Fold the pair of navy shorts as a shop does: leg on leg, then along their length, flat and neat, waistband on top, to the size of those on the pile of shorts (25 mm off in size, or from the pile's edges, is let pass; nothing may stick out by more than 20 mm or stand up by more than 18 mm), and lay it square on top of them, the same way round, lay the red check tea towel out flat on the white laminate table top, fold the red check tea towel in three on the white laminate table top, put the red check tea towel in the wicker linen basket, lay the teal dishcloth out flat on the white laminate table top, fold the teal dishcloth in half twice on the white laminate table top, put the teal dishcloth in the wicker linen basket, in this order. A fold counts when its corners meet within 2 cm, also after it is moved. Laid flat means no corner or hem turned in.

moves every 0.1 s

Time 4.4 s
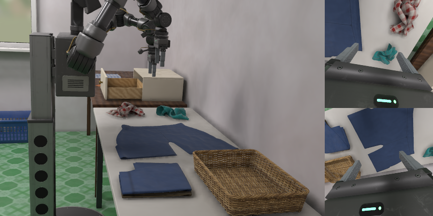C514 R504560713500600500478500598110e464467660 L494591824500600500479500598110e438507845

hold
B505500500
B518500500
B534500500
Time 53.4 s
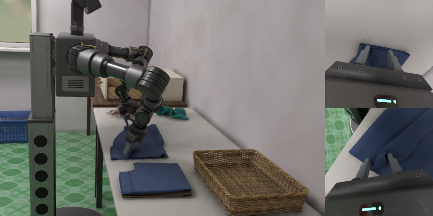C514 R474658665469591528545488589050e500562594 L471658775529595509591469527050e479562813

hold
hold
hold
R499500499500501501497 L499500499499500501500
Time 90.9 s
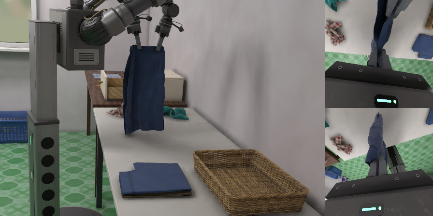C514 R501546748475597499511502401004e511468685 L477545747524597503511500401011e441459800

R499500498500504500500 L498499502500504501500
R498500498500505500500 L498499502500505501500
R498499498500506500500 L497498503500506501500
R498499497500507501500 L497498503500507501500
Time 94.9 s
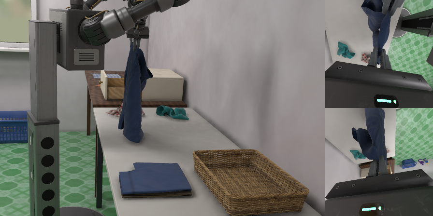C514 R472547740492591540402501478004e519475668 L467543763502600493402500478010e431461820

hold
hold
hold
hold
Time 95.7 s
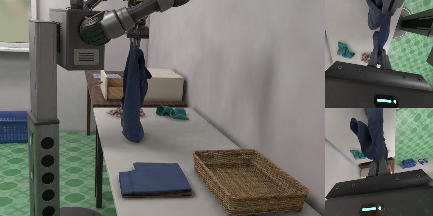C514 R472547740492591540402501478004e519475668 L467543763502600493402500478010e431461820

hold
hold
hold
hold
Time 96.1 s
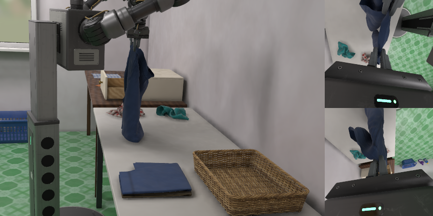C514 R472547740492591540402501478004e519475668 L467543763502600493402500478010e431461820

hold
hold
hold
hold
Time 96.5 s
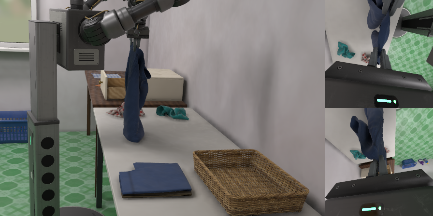C514 R472547740492591540402501478004e519475668 L467543763502600493402500478010e431461820

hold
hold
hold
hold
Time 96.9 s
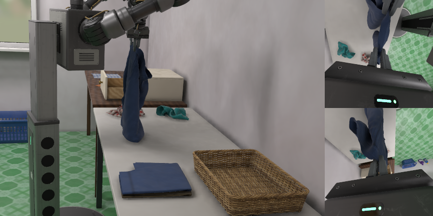C514 R472547740492591540402501478004e519475668 L467543763502600493402500478010e431461820

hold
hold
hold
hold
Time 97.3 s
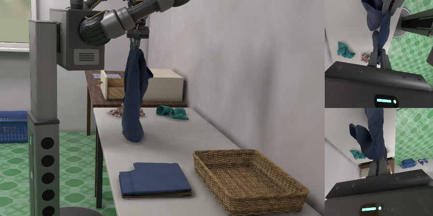C514 R472547740492591540402501478004e519475668 L467543763502600493402500478010e431461820

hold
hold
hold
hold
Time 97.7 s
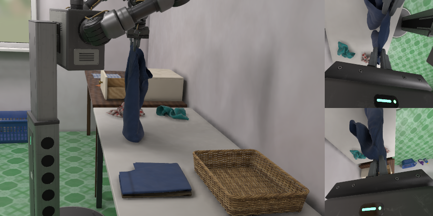C514 R472547740492591540402501478004e519475668 L467543763502600493402500478010e431461820

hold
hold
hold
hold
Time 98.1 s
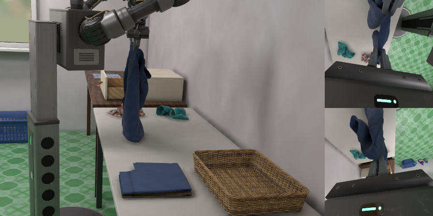C514 R472547740492591540402501478004e519475668 L467543763502600493402500478010e431461820

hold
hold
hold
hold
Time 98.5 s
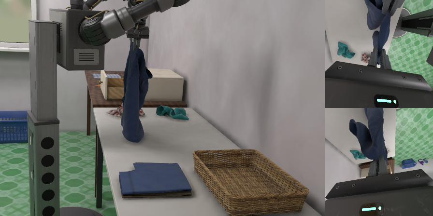C514 R472547740492591540402501478004e519475668 L467543763502600493402500478010e431461820

L499500501
R499499501 B500500497
R499499502 L499499501 B500500494
R499500502 L498499501 B500500492
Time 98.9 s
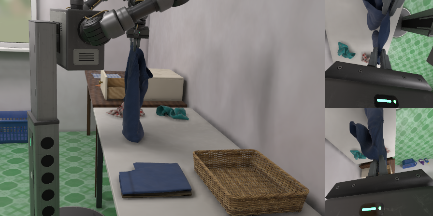C514 R473547740492591540402501479004e519475667 L467543763501600493402500479010e431461820

R499500502500499500500 L498499502500499500500 B500500490
R498499503500498500500 L497500503500498500500 B500500488
R497499504500498500500 L496500505500498500500 B500500486
R497500506500498500500 L495500506500498500500 B500500484
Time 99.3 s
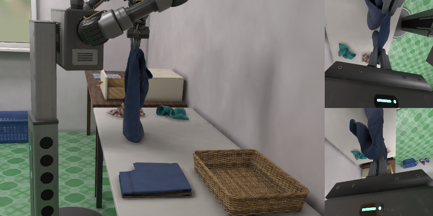C514 R473547739492591540402500480004e517475664 L468543762501600493402500481010e434461820

R497500508500498500500 L494499507500497500500 B500500482
R496499509500497500500 L494499508500497500500 B500500481
R495499509500497500500e497497508 L493499509500497500500 B500500480
R495499510500496500500 L492500510500496500500 B500500479
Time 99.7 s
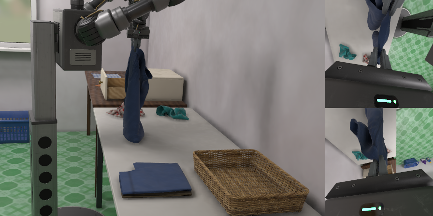C514 R473547738493591540402500482004e514475661 L469543761501600493402500482010e438461821

R495499511500496500500 L491500510500496500500 B500500478
R495499512500496500500 L491499511500496500500 B500500477
R495500512500496500500 L492499511500496500500 B500500476
R494500512500496500500 L491500512500496500500 B500500476
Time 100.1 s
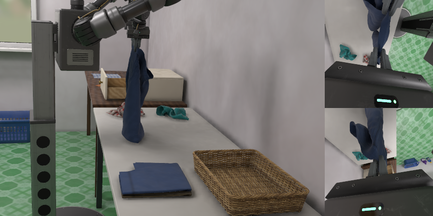C514 R474547737493592540402500483004e511475658 L469543760502600493402500483010e442462822

R494499513501495500500 L490500512501496501500 B500500476
R494499513501495500500 L490499512501495501500 B500500476
R495499513500496500500 L490499512500495500500 B500500476
R494500513500496500500 L491500513500495500500e487499513 B500500477
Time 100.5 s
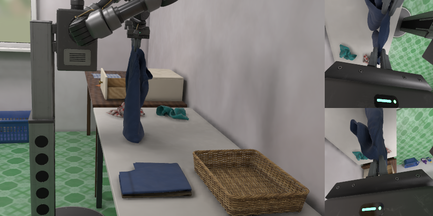C514 R474547737493591540401500483004e507476655 L469543760501600493401500483010e446462823

R494500514500495500500 L491500513500495500500 B500500478
R494500513500495500500 L490499513500495500500 B500500478
R495499512500496500500 L491499512500496500500 B500500479
R495499511500496500500 L492500511500496500500 B500500481
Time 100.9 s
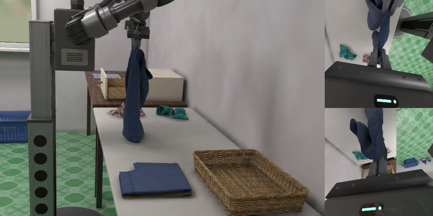C514 R474547737493591540402500482004e503476653 L469543761501600493402500483010e449462825

R495499511500496500500 L492500510500496500500 B500500483
R495499511500496500500 L491500510500496500500 B500500484
R495499511500497500500 L492499510500496500500 B500500486
R495500509500497500500 L493499509500497500500 B500500488
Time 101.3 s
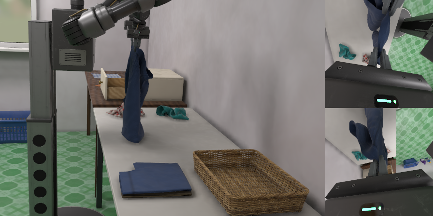C514 R473547738493592540402500481004e500476653 L469543761501600493402500481010e451463827

R496500508500497500500 L494499507500497500500 B500500490
R497499506 L495500506 B500500491
R498499505500498500500 L496500505501498500500 B500500493
R498499504 L497500504 B500500496
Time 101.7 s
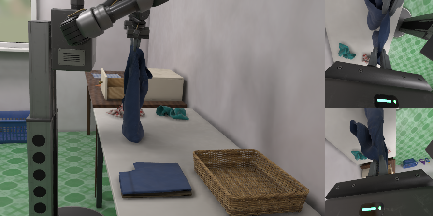C514 R473547739492592539402500480004e499477653 L468543762502600493402500480010e452464828

R498500504500499500500 L497499504500498500500
R498500503501499500500 L497499504
R499500503500499500500
L498500501
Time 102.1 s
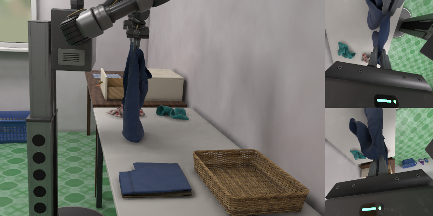C514 R472547741492591539402500479004e499477654 L467543763502600493402500479010e451464829

hold
R499499499
hold
hold
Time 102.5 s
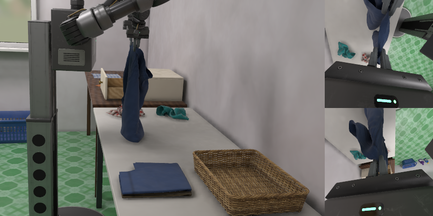C514 R472547740492591540402500479004e498477655 L467543763502600493402500479010e451464829

hold
hold
hold
hold
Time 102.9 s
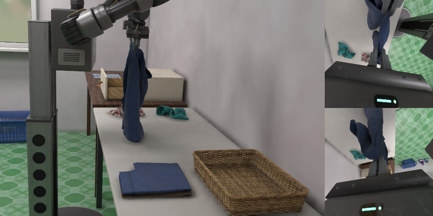C514 R472547741492592539402500479004e498477655 L467543763502600493402500479010e451464829

hold
hold
hold
hold
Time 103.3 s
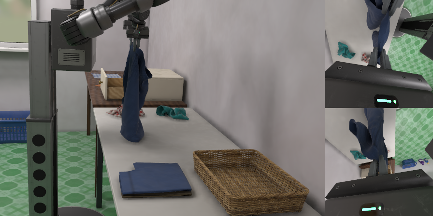C514 R472547740492592539402500479004e498477655 L467543763502600493402500479010e451464829

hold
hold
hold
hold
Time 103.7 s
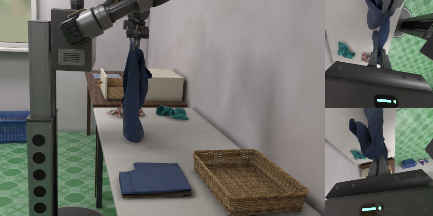C514 R472547740492592539402500479004e498477655 L467543763502600493402500479010e451464829

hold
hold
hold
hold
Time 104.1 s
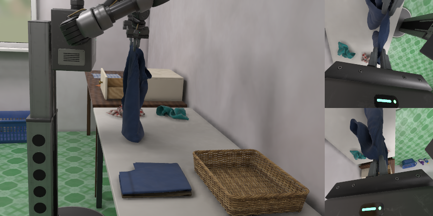C514 R472547740492592539402500479004e498477655 L467543763502600493402500479010e451464829

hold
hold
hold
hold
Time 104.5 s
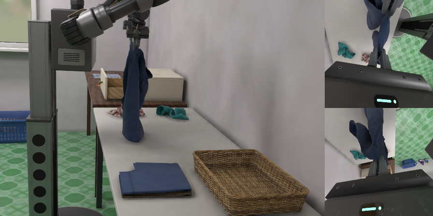C514 R472547740492592539402500479004e498477655 L467543763502600493402500479010e451464829

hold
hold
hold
R502499501501499500500 L501499501500499500500
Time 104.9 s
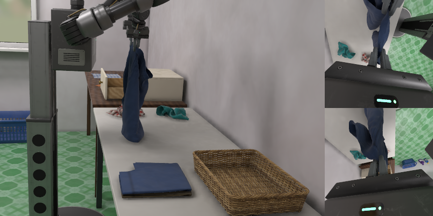C514 R472547741492591540402500479004e498477655 L467543763502600493402500479010e451464829

R504499502501497499500 L502498501501497499500
R507499503501496498500 L502498502501496499500
R508498504502496498500 L503498502501495499500
R509497506502495498500 L504497503502494499500
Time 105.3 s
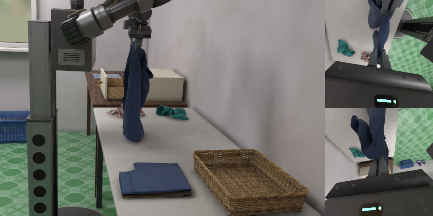C514 R475547742491591541404503473004e499478654 L468542764503600495404502473010e451464829

R511497507503494497500 L504497504502493499500
R512498507503493497500 L505497505502492498500
R513498508503492497500 L505497505502492498500
R514497510504491497500 L505496505503491498500e494490494
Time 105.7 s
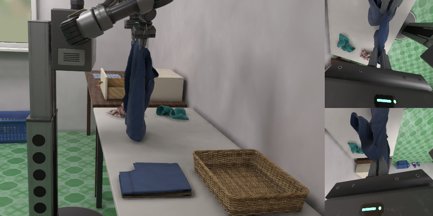C514 R481546746490589544408508463004e500479654 L470541766506600498408505462010e450462828

R514497511504490496500 L505497505503490498500e491486492
R514497510504490496500 L505497505503489498500e492487494
R513498511504490496500 L505496506503489498500
R513498513505489496500 L505496507503489498500
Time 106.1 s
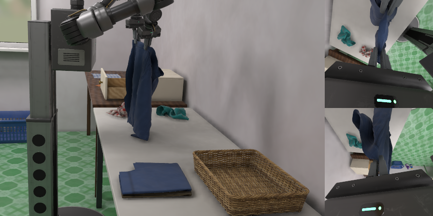C514 R487545750488587547415516450004e500481655 L473540769509600504415509448010e448457825

R513499514505488495500 L505497507503488497500e495491493
R512498514505488495500 L504498508503487497500e491487491
R510498513505488495500 L502497507503487497500e493488491
R508498513505488495500 L501497506503487498500e497492492
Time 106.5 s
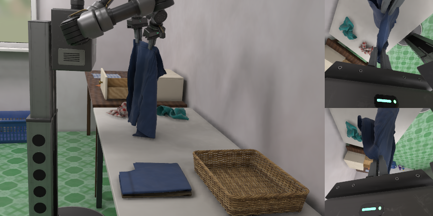C514 R491545756486585550425524438004e501482657 L474539772511599509426514435010e445453822

R506499514505488495500 L501498507504487498500
R505499514506488496500 L500499508504487498500
R503499515506487497500 L499499508505486498500
R500499515507487498500 L498500507505486499500e498490486
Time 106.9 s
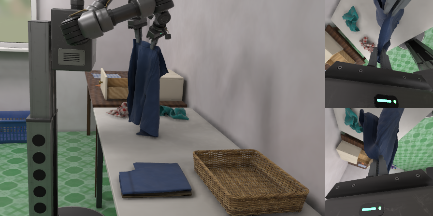C514 R494544762481582554440533428004e501484661 L475538775512598517441521422010e445451819

R499499515508488499500 L498500507505487500500e495486482
R498499515508488500500 L497499507506487500500e497488483
R498500516508488500500 L496499507506487500500e502493486
R498501517508488500500 L496500507506488500500e504496488
